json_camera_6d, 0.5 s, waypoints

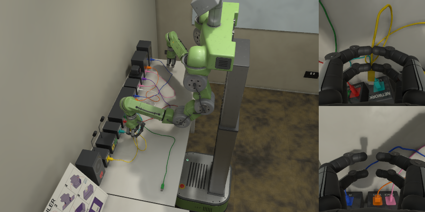R 97 -322 2228, 4 71 70, -23 69 -69, 14, tips 19 -15 131, 18 15 131, -18 15 131, -18 -15 131. L -139 172 1731, 14 73 67, -59 60 -53, 0, tips 19 7 132, 18 -7 132, -18 -8 131, -18 7 131. Base. Camera 2249, -4 -72 -70
{"right": {"position": [0.097, -0.322, 2.228], "rotation": [0.973, 0.134, -0.188, -0.228, 0.687, -0.690], "gripper": 0.014, "thumb": [0.019, -0.015, 0.131], "index": [0.018, 0.015, 0.131], "middle": [-0.018, 0.015, 0.131], "ring": [-0.018, -0.015, 0.131]}, "left": {"position": [-0.139, 0.172, 1.731], "rotation": [0.795, 0.323, -0.514, -0.591, 0.604, -0.535], "gripper": 0.000, "thumb": [0.019, 0.007, 0.132], "index": [0.018, -0.007, 0.132], "middle": [-0.018, -0.008, 0.131], "ring": [-0.018, 0.007, 0.131]}, "base": [0.000, 0.000, 0.000]}

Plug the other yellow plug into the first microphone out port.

{"right": {"position": [0.098, -0.322, 2.228], "rotation": [0.973, 0.134, -0.188, -0.228, 0.687, -0.690], "gripper": 0.015, "thumb": [0.019, -0.015, 0.130], "index": [0.018, 0.015, 0.130], "middle": [-0.018, 0.015, 0.130], "ring": [-0.018, -0.015, 0.130]}, "left": {"position": [-0.182, 0.250, 1.680], "rotation": [0.952, 0.086, -0.295, -0.262, 0.726, -0.636], "gripper": 0.000, "thumb": [0.019, -0.011, 0.117], "index": [0.018, 0.019, 0.110], "middle": [-0.018, 0.017, 0.111], "ring": [-0.018, -0.019, 0.110]}, "base": [0.000, 0.000, 0.000]}
